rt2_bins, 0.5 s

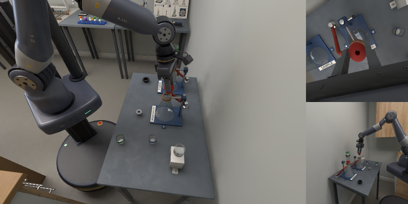R 415 395 228, 17 10 -98, 49 -87 0, 35. Camera 688 43 627, -48 45 -75, 68 74 1

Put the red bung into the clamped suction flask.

0 118 132 128 129 127 131 201
